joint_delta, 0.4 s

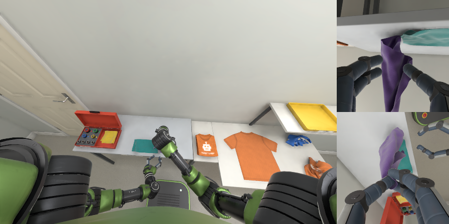R joints -50 0 113 -33 -78 -115, 418 96 292, 14 24 -96, -97 24 -8, 0, tips 0 -5 144, 12 1 147, -12 2 147. L joints -72 -26 80 -67 -87 19, 328 123 95, 86 -22 -46, 26 97 1, 33, tips 0 26 145, 12 -24 146, -12 -25 147. Torso joints 840. Base. Camera 105 8 1036, 59 5 -81, 8 -100 0

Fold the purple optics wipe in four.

R500500500500500499500t500520489i500484491m500482490 L600525477464519503501t500500500i500500500m500499500 B500500500
